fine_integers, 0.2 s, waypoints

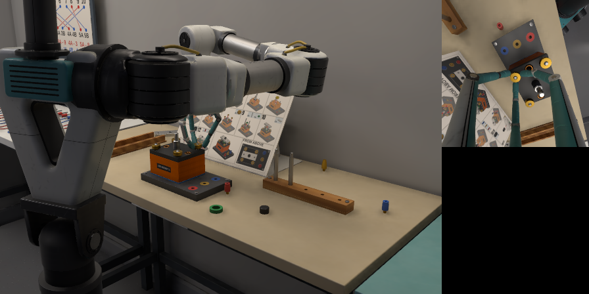R 533 -39 114, -1 0 -100, -23 97 1, 25, tips 0 -19 199, 16 10 200, -15 10 199. Base. Camera -668 -609 532, 88 36 -31, 38 -92 -1
53323,-3913,11420,3567,-31158,-70,2465,0,-1938,19928,1552,1010,19958,-1545,978,19945,0,0,0

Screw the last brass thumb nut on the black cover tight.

53323,-3913,11620,13091,-28480,-63,2731,0,-2046,19925,1726,1079,19953,-1650,1038,19943,-25,-22,-2
